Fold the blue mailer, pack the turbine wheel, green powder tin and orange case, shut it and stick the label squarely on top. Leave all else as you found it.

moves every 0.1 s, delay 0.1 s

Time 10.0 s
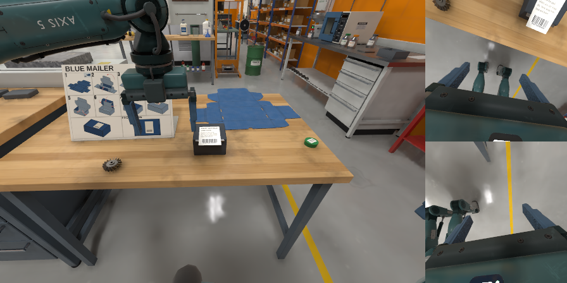C537 R618589298499600500599501512110e621514227 L470558331500600501599500512110e407514289 E493537

hold
R500498500 L500498500
R500492500e500492500 L500492500e500492500
R500485500e500484500 L500485500e500484500
R500479500e500480500 L500479500e500479500
R500474500e499479499 L500475500e501478500
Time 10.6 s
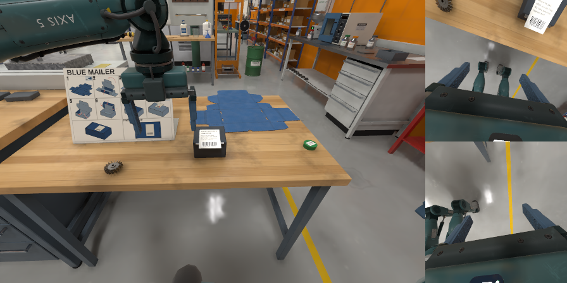C537 R618589298499600500599501512110e621515227 L470558331500600501599500512110e407515289 E493537

R500476500e499479499 L500476500e501479500
R500480500e500480500 L500479500e500480500
R500480500e500480500 L500480500e500480500
R500480500e500480500 L500480500e500480500
R500481500e500480500 L500481500e500480500
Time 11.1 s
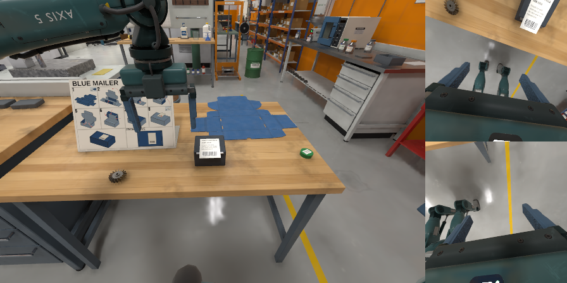C537 R618587298499600500599501512110e620513226 L470556330500600501599500512110e408514289 E493537

R500480500e500480500 L500480500e500480500
R500480500e500480500 L500480500e500480500
R500481500e500481500 L500481500e500481500
R500486500e501482501 L500486500e499483501
R500493500e501487502 L500492500e499488501
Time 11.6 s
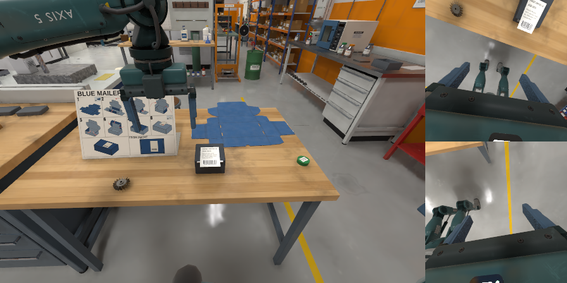C537 R618587298499600500599501512110e620514226 L470556330500600501599500512110e408515289 E493537

L500498500
R500500500
hold
hold
hold
B503499499
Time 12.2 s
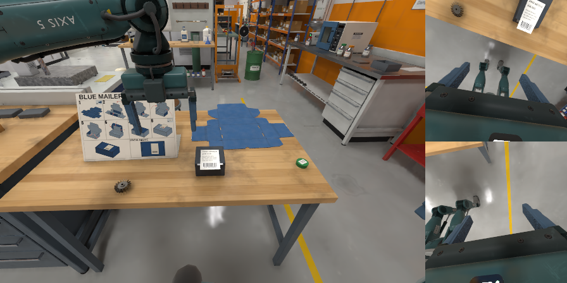C537 R618589298499600500599501512110e621514227 L470558330500600501599500512110e407514289 E493537

B509495495
B518490490
B528485485
B536480480
B543476476
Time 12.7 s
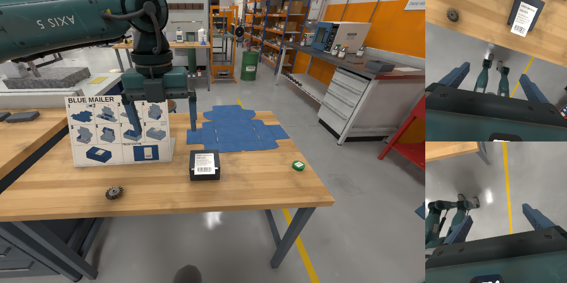C537 R618589299499600500599501512110e621514227 L470558331500600501599500512110e407515290 E493537

B549473474
B553470471
B556469469
B558468468
B558467468
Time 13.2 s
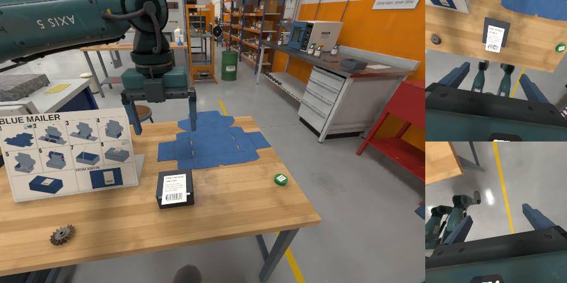C537 R618589298499600500599501512110e621514226 L470558330500600501599500512110e407514289 E493537

B557468469
B554469470
B550472472
B544476476
B537480480
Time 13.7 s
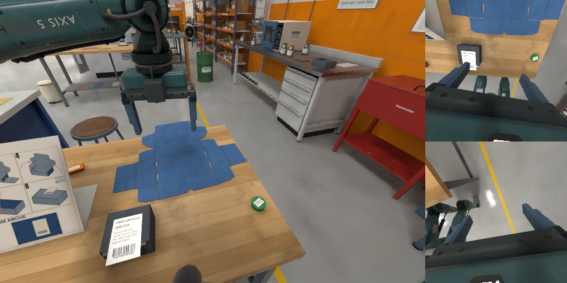C537 R618589298499600500599501512110e621514226 L470558330500600501599500512110e407514289 E493537

B530483483
B522488488
B513493493
hold
hold
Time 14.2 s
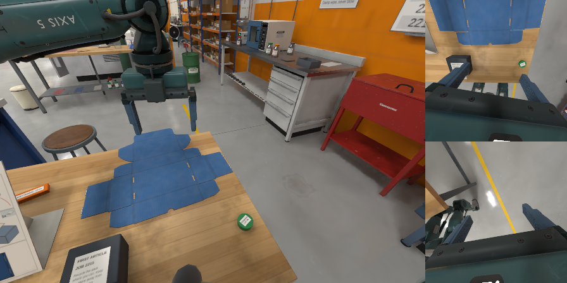C537 R618589298499600499599501512110e620514226 L470558330500600501599500512110e407514289 E493537

hold
hold
hold
hold
hold
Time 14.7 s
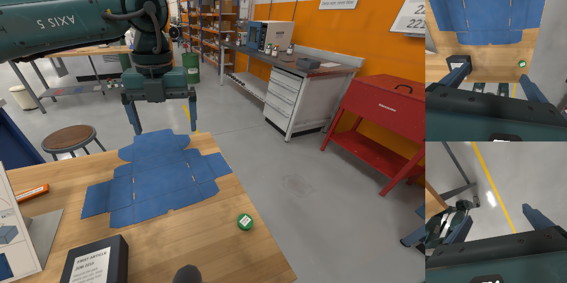C537 R618589298499600500599501512110e621514227 L470558330500600501599500512110e407514289 E493537

E504503
E519517
E537534
E546542
E536533
hold
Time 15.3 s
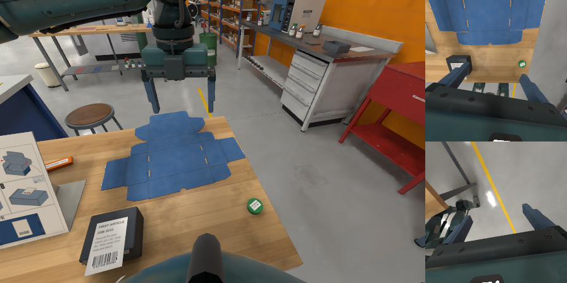C544 R627586281499600500600501498110e619511209 L486555334500600501600500498110e417511302 E501544

hold
hold
hold
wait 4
R501502502501499499500
R502504505502498498500
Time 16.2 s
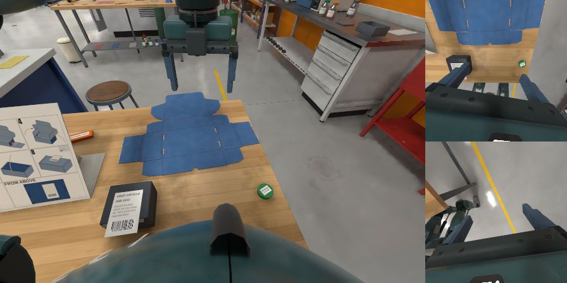C547 R629585275499600500600501493110e618510204 L490554334500600501600500493110e421511306 E504547

R503506507503497497500
R504507509503496495500e504507501
R504508513505495494500e505509502
R504509516506493494500e505509502
R504510520508492493500e505510503
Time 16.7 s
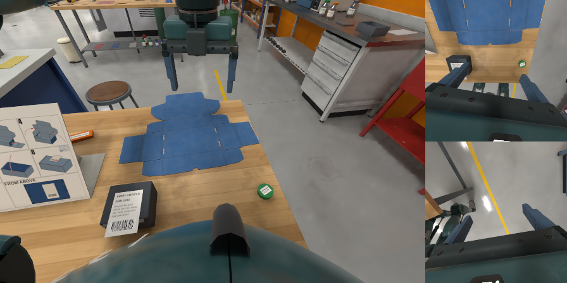C547 R631589281507599507600492501110e621514205 L490554334500600501600500493110e421511306 E504547

R503510524509490492500e506511504
R500509528511488491500e506513505
R498507533513486490500e506513505
R495505538514484490500e507514507
R491502542516481490500e507516509
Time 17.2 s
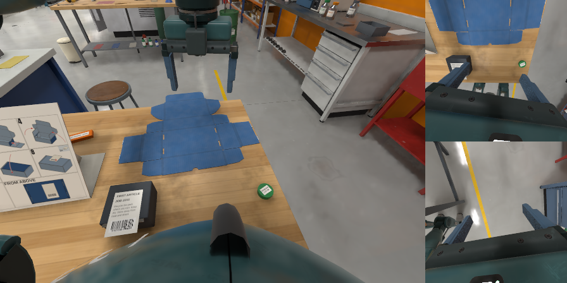C547 R632593296519593530595474519110e624520209 L490554334500600501600500493110e421510306 E504547

R486498546517479489500e508518509
R480493550519476488500e508520511
R473489551520473488500e507520513
R465485552522470487500e506519516
R457480550523468485500e506520517
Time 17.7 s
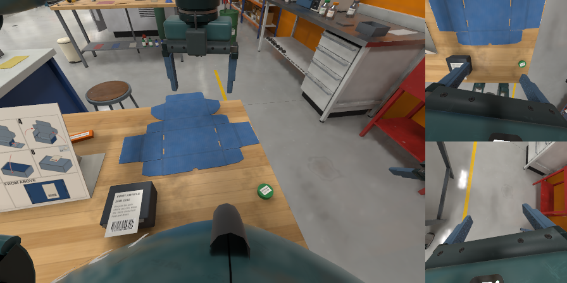C547 R621590322515572568571445543110e628531216 L490554334500600501600500493110e421511306 E504547

R448476546524466484500e506522518
R440473539525465483500
R432473531526463481500
R426475522526461480500
R422478510527461479500
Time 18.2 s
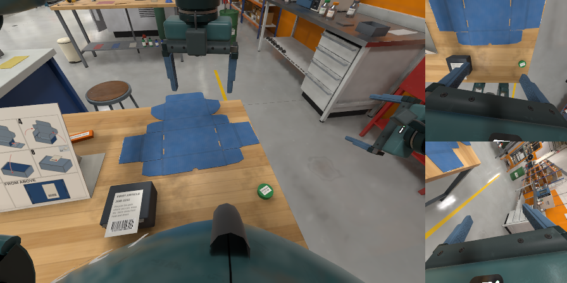C547 R593578343482537591523412541110e630541225 L490554334500600501600500493110e421511306 E504547

R419482499527460478500
R418488487527460478500
R421494477527459477500
R428504468527459477500
R435512462527460476500
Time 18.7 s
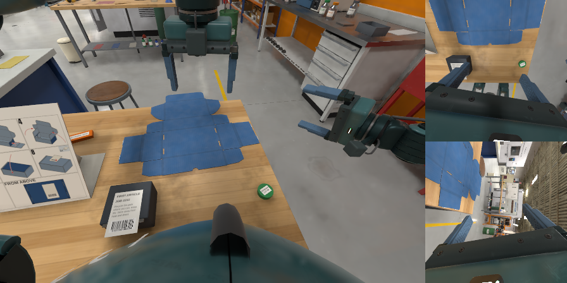C547 R549570340428514568469406487110e629550240 L490554334500600501600500493110e421511306 E504547

R444521458526460476500
R455528457525461476500
R467534458524462476500
R478537462523464476500
R488539468522465476500e487506527
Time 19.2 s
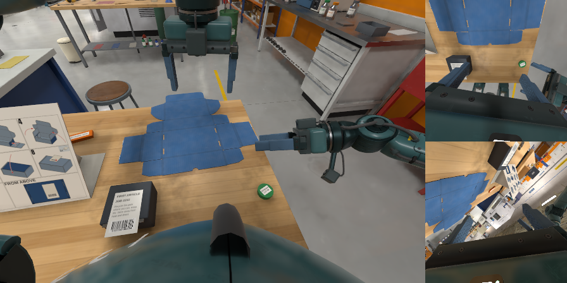C547 R520585315407537508473451417110e623555260 L490554334500600501600500493110e421511306 E504547

R497539475521467476500
R505538482519469476500
R511535489518471476500
R515531496517473477500
R517526502516476478500e486500520
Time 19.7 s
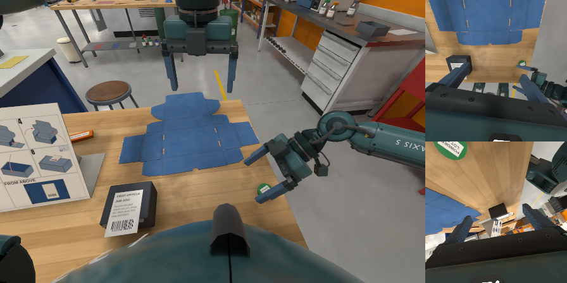C547 R521605304437576481517490402110e616555273 L490554334500600501600500493110e421510306 E504547

R519522506515479479500e487500517
R519517510513481480500e487497517
R518512512512483482500e488497515
R516508513511486484500e488499513
R514505513509488485500
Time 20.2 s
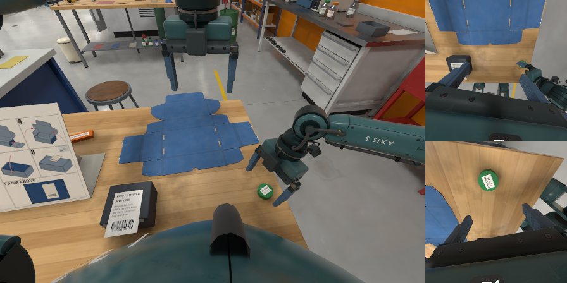C547 R530614308473595487548501413110e610555280 L490554334500600501600500493110e421510306 E504547

R512503512508490487500
R510501511507492489500
R508500508505494492500
R506499506504496494500e497500503
R503500504502497496500e498502502
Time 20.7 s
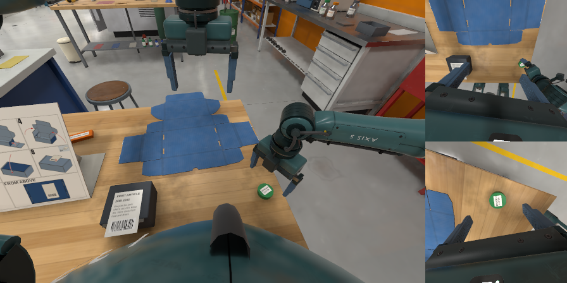C547 R537616315498600499564500423110e606553285 L490554334500600501600500493110e421510306 E504547

R501500502
hold
hold
R500510498500500500488 L492515507500498500488
R500519496501500500476 L483529515500497500476
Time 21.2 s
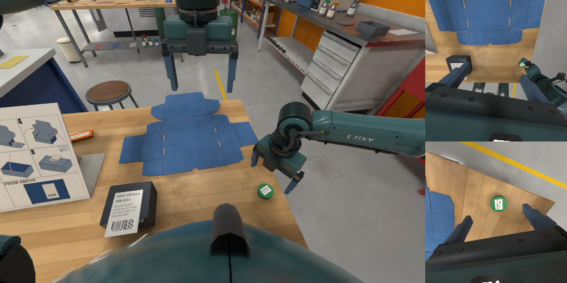C547 R537616316500600500566500425110e605554286 L490554335500600501600500493110e420512306 E504547

R500523496 L479535518500496500500
R500523496500501500475 L480534517500496500475
R500522496 L481533517500497500500
R500521497500500500484 L480533518500497500481
R500521498 L479534518500496500500
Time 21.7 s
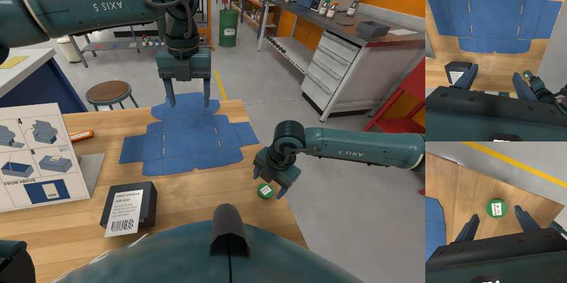C547 R537629313500600500565500424071e605560285 L479573344500600501600500500069e412522307 E504547

R500518499500500500460 L480534517500496500484e491514500
R500511500500500500460 L481534517500496500500
R500502500500500501460 L481533517500496500484
R500492500500500500460 L480533517500496500500
R500484500501500500490 L479534517500496500484
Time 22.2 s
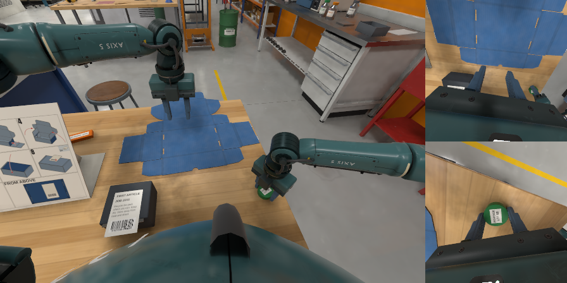C547 R537634313500600500565500424048e604561284 L468592354500600500600500508037e408531308 E504547

R499480501501500500490 L480534517500496500500
R500481500500500500490 L481533517501497501484
R500489500 L481533517501497501500
R500496500 L480533517500496500485
L480533518500496500500
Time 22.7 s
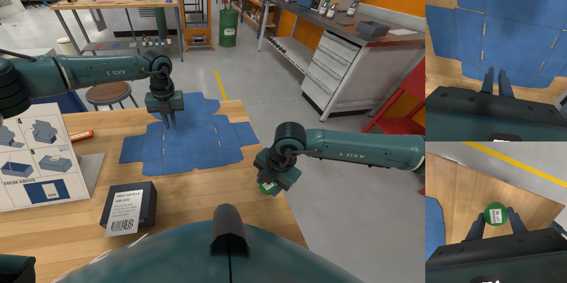C547 R537626313500600501565501424048e605558284 L459608363500600500599500514012e408539308 E504547

L482531516501497500500
L489519510501498500500
L496506503
hold
hold
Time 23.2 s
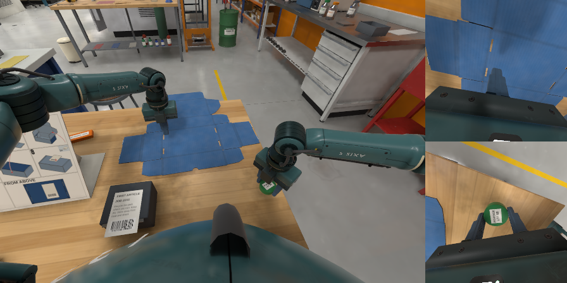C547 R537626313500600501565500424048e605558284 L451621369500600500598500519000e409546309 E504547

R489501486500498500500
R477502471500496500500
R472502465500496500500
R472501465500496500500
R472502465500495500500
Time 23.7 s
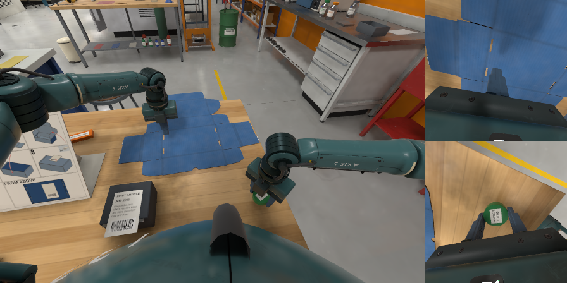C547 R528627301500600501569500427048e600562288 L451621369500600500598500519000e409546309 E504547

R472502465499495501500
R473503466499496501500
R475504468500496500500
R483507478500497500500e480508508
R491510489
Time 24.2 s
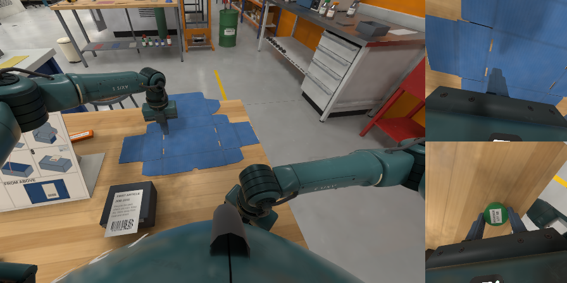C547 R515628284500600500574500433048e589568293 L451621369500600500598500519000e409546309 E504547

R497513496
R500514499500500500518
R501509500
hold
hold
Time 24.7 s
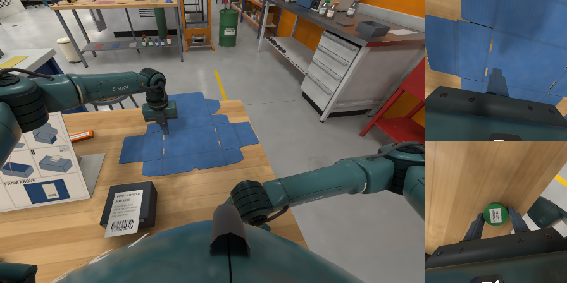C547 R513635281500600500575500434062e586571293 L451621369500600500598500519000e409546309 E504547

R500497500
R499482501
R499467503500499500495
R498466510500496500500
R496475521500492500490
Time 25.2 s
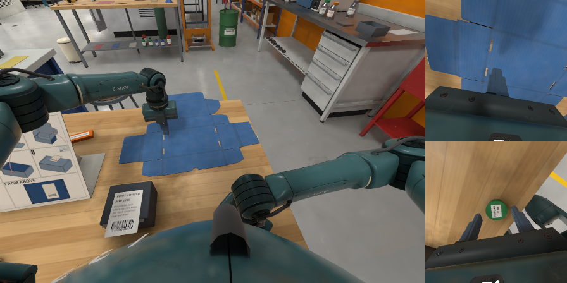C547 R512627282500600500575501434061e586568295 L451621369500600500598500519000e409546309 E504547

R492488535500488500500
R489497545499484499488
R489500550499482499500
R489500550500481500488
R489500549501481500500
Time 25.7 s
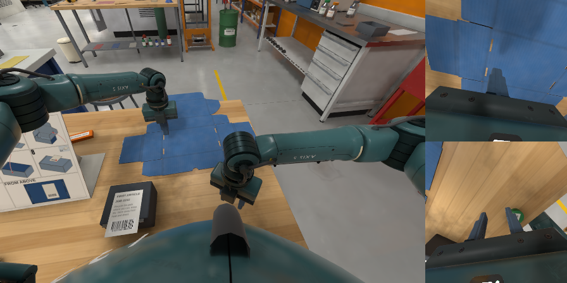C547 R507621304500600499591500458036e581559300 L451621369500600500598500519000e409546309 E504547

R489500550500482500489
R489501551500482500500
R489501550500481500489
R489500550501481500500
R489500549501482500488
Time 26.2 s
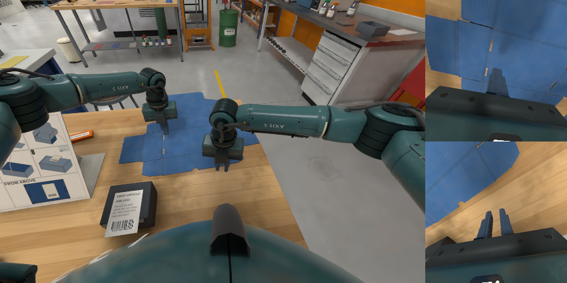C547 R501621332500600499600500492010e568556304 L451621369500600500598500519000e409546309 E504547

R489500550500482500500
R490501546500483500500
R494501528501489500500
R498500509
R501500501501499500500 L500500500
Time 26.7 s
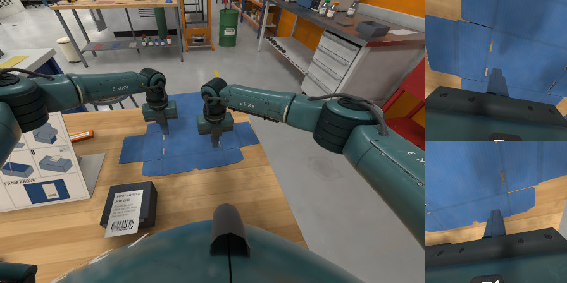C547 R496621353500600499598500518000e554556306 L451621369500600500598500519000e410546309 E504547

R500500500
hold
R500502500 L500502500
R500514499 L502513499
R501526498 L503525499
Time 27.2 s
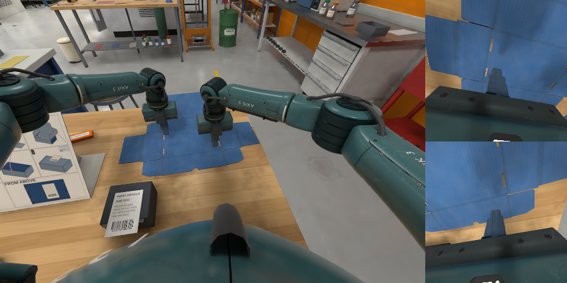C547 R496621353500600500598500519000e554556306 L451621369500600500598500519000e409547309 E504547

R500531497 L503531499
R500528497 L503528499
R500521498 L502521499
R501513499 L501513500
R504507498500501500500 L505506500500501500500
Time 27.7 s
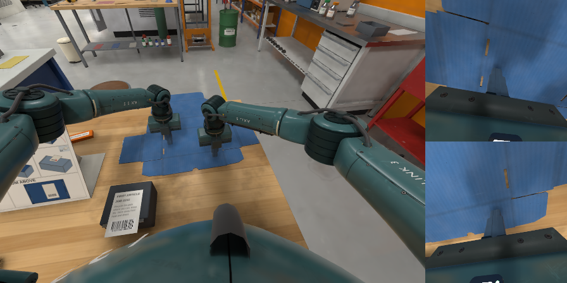C547 R496635352500600500598500519000e552563304 L453635369500600500598500519000e413554310 E504547

R508505496500503500500 L510505501500503500500
R514505493499505500500 L517505501499505500500
R519505490499506500500 L523505499499506499500
R521505488500506499500 L525505497500507499500
R520505487500506499500 L525505495500507499500
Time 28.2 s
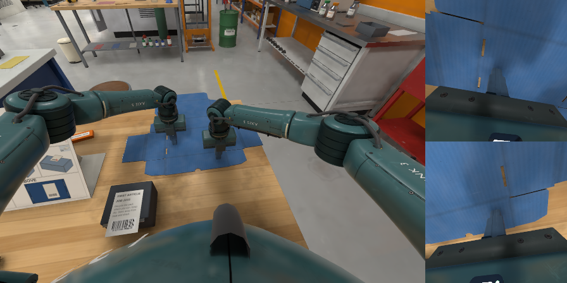C547 R501635350499600500599501512000e559563304 L458635370500600500599500513000e418555311 E504547

R519505485499507499500 L524505494499507500500
R519505483499507499500 L524505492499507500500e513500503
R518505481499506499500 L523505489499506499500e510499503
R517505480499505499500 L522505487499505499500
R516505480499505500500 L521505485499505500500
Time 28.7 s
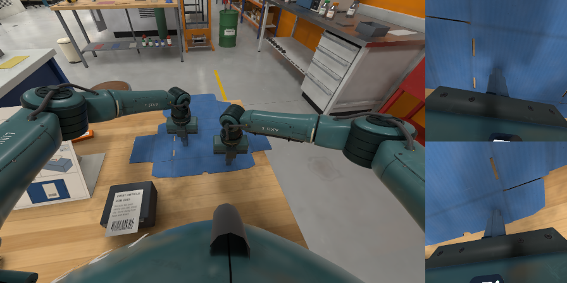C547 R511635341499600501600501499000e574562302 L471635366500600501600500501000e424554313 E504547

R516505477499505500500 L520505484499505500500
R515505476499504499500 L518505482499505499500
R513505475499504499500 L517506479499505499500
R512505473499504500500 L515505477499504500500
R512505472 L515505475498503500500
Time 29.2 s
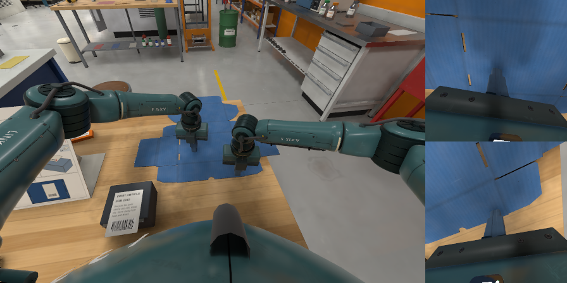C547 R518635329499600502600501491000e585562297 L480635358500600501600500492000e425553313 E504547

R510505472498502499500 L513505474
R509505473498502499500 L510505474499502500500
R507505476 L507505477
R505503480 L505504481
R503493488 L503498488
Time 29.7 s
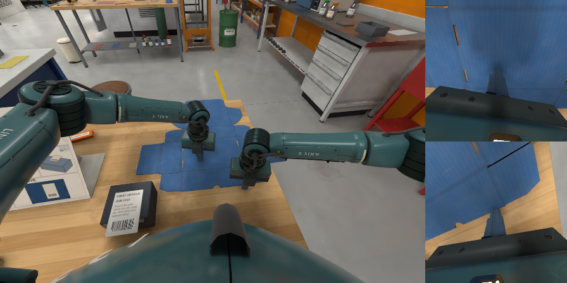C547 R522635316499600501599501489000e592562294 L485635346500600501599500489000e423552313 E504547

R502479498 L500490495
R507471509 L497478502
R514474517 L495472506
R522484527 L490478513
R527493535 L484487518
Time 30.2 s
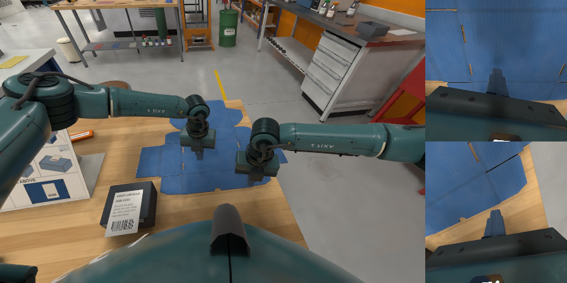C547 R526625318500600500599500489000e595557293 L485627345500600500599500489000e421547313 E504547

R530497538 L479493523
R530497538 L477496526
R531497539 L476497527
R531497539 L476498527
R530497538 L476497527
